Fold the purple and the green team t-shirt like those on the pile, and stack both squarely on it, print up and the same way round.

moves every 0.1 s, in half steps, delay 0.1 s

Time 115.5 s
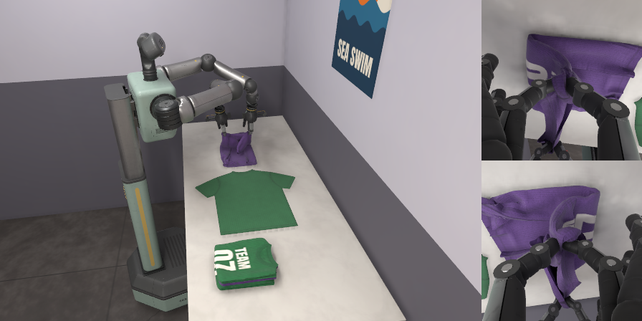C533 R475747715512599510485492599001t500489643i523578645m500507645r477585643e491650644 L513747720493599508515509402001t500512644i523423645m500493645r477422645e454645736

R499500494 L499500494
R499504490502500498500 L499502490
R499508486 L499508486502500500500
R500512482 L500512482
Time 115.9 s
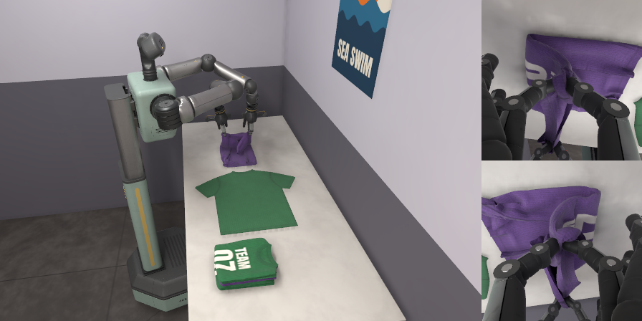C533 R475748714513599511485491598001t500489643i523578645m500507645r477585643e491651643 L513748719493599508515509402001t500512644i523423645m500493645r477422645e454645735

R498516476502500498500 L500516476502500500500
R499520472504500498500 L503518474502500500500
R499520472 L501520474504500500500t500493497
R499520474502500498500 L501520472
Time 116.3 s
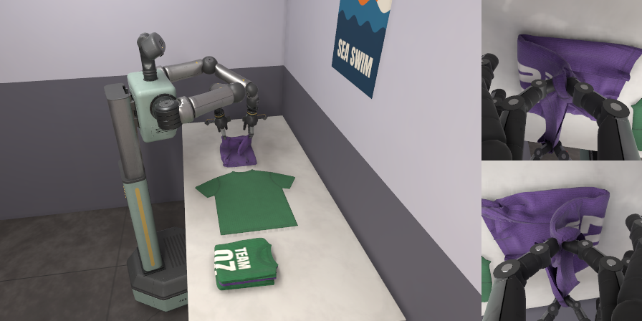C533 R475751710514598512485490598001t500489643i523578645m500507645r477585643e494653640 L513751715492599510515511402001t500512644i523423645m500493645r477422645e456648732

R500520476502502498500 L501520474502500498500
R500522476504502498500 L500522476
R500522476504500498500 L500522476502500500500
R498524476 L500522476504500500500
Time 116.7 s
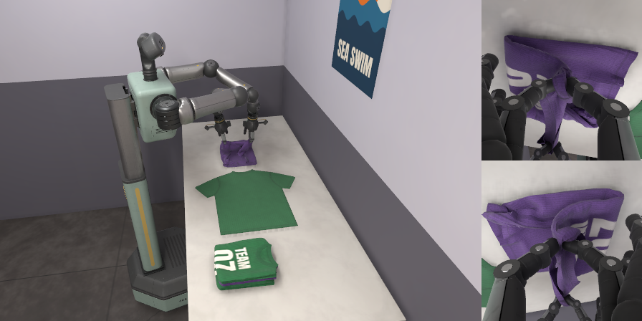C533 R476756705515598514486488598000t500489643i523578645m500507645r477585643e497656636 L514756710493599512515512402001t500512644i523423645m500493645r477422645e458651727

R498524476502500498500 L501522474
R500522476504500496500 L500522478
R500524476 L500524478502500500500
R500524478502500498500 L500524478
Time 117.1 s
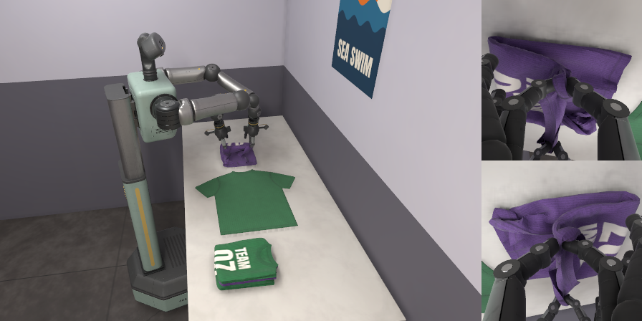C533 R476762700516597517485486598000t500489643i523578645m500507645r477585642e499659632 L515761705492599513515514402001t500512644i523423645m500493645r477422645e460655722

R500524478502500498500e505514486 L502524476502500498500
R500524480e505510488 L500524478502500498500
R498522482502500498500 L500520484502500500500
R497518486 L499516486502500500500
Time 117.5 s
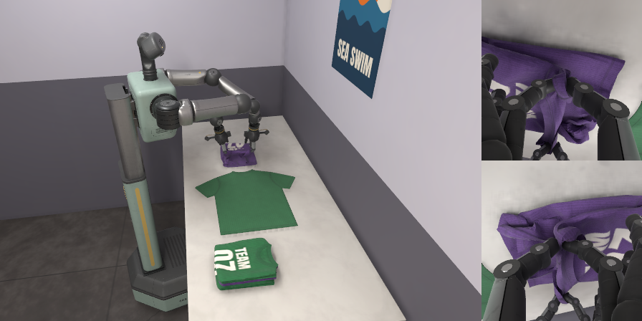C533 R477767695517597518485484598000t500489643i523578645m500507645r477585642e500662629 L515767700493599515515516402001t500512644i523423645m500493645r477422645e461660716

R499512490502500500500 L499512490
R499508492502500500500 L499508492
L498502498502500500500
hold
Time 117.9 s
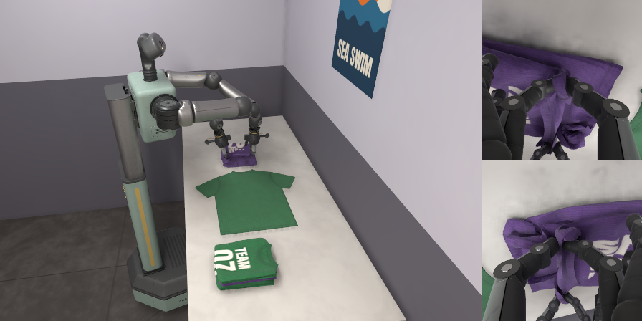C533 R477770693518596520485483597000t500489643i523578645m500507645r477585642e501664627 L516770698492598516515517403001t500512644i523423645m500493645r477422645e462663712

hold
hold
R498500500
hold
R498500498 L498498498
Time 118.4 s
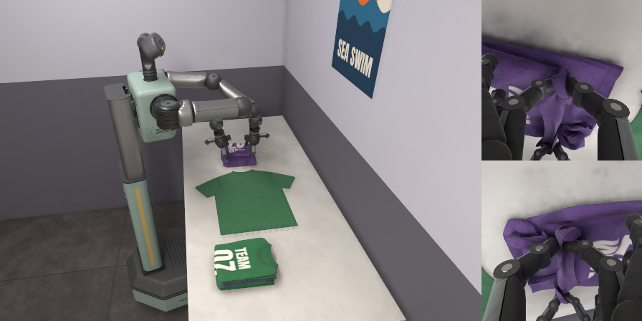C533 R477771693518596520485483597000t500489643i523578645m500507645r477585642e501664627 L516771698492598517515518403001t500512644i523423645m500493645r477422645e462663711

L498498496
hold
hold
hold
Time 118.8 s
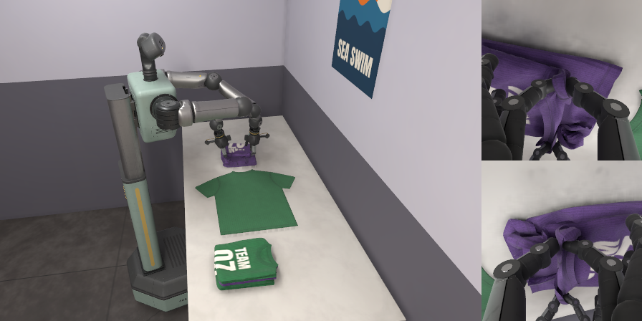C533 R477771692518596520485483597000t500489643i523578645m500507645r477586642e501664626 L516771697492598517515518403001t500512644i523423645m500493645r477422645e462663711

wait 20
R498500496 L498500500498500500500
R499500494498500498500 L498502498
R499502490496502498500 L498504496496500498500
R499502490 L497506494496500498500
R499504488496500500500 L496508496496500500500
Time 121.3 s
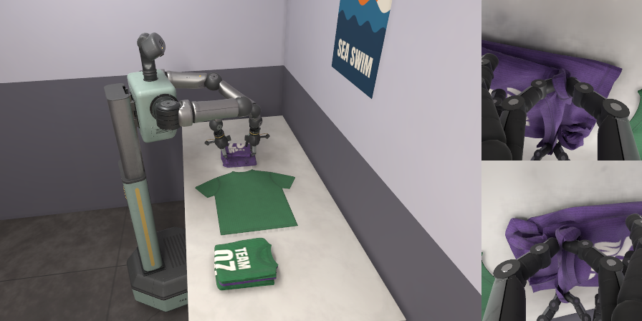C533 R477771691519597518486484598000t500489643i523578645m500507645r477586642e501664627 L516771697493599515515516402001t500512644i523423645m500493645r477422645e462664712

R499504486494500499500 L499508494494500499500
R499504488 L501508494
R497504488496500500500 L498508496496500498500
R497502490 L498506496496500498500
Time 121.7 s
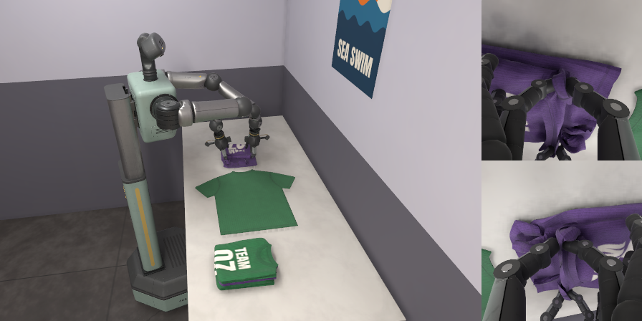C533 R477772689519597516486487598001t500489643i523578645m500507645r477586642e501665627 L516773696493599512515513402001t500512644i523423645m500493645r477422645e462665712

R497502492496500498500 L498502498496500500500
hold
hold
R498498500
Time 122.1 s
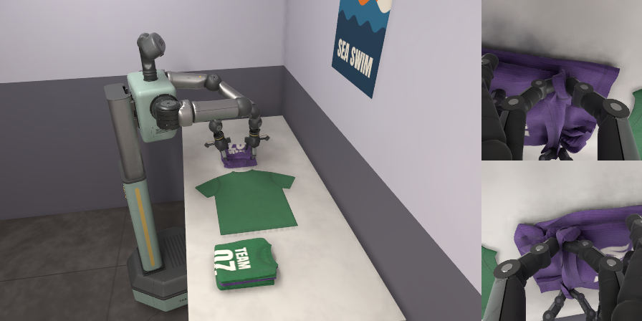C533 R477773687520597513486489598001t500489643i523578645m500507645r477586642e501665627 L516774695493599509515510402001t500512644i523423645m500493645r477422645e462666713

hold
hold
L498500500
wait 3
R496498498t500505498i500502499m500493497r500504497 Li500497499m500509496r500498499
Rt500501500i500511494m500498499 L496498498t500498499i500488494m500503499r500488493
R498498498t500497501i500516491m500504501r500511492 Lt500503500i500484492m500496500r500484491
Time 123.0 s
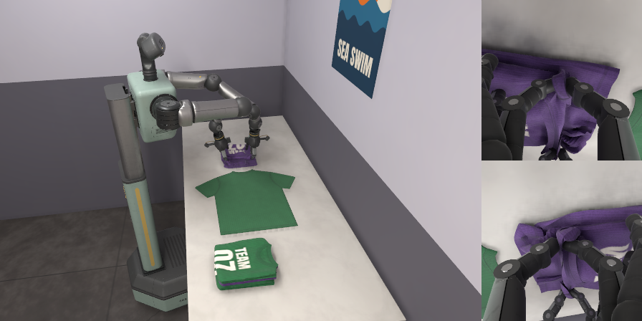C533 R477773687520597513486490598001t500489643i523578645m500508645r477586642e501665627 L516775695493599509515510402001t500512644i523421645m500493645r477422645e462666713

Rt500495501i500519488m500506502r500518486 L498498498t500504500i500482489m500493501r500479487
Rt500495501i500517488m500507502 Lt500504500i500486490m500493501
Rm500506502r500511491 L498500500t500504501i500491493m500494502r500490492
Rt500496501m500507501r500504496 Lt500504500i500493494m500493501
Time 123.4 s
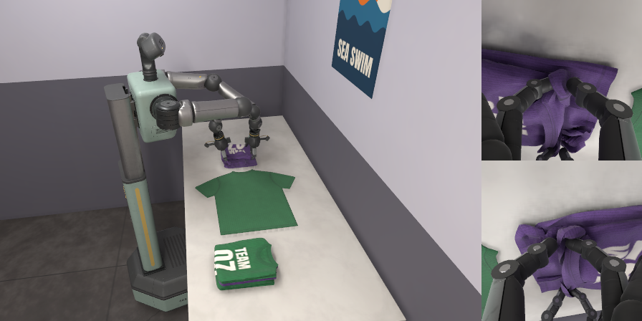C533 R477773687520597513486490598010t500485644i523599632m500513646r477600632e501665627 L516775695493599509515510402011t500515644i523402633m500487646r477401633e462666713

R498498498m500507501r500503498 Li500496497m500494501
Rt500497500 L496498498t500502500m500495500
Lm500499500
Rt500497500m500504500 Lt500503500m500499499
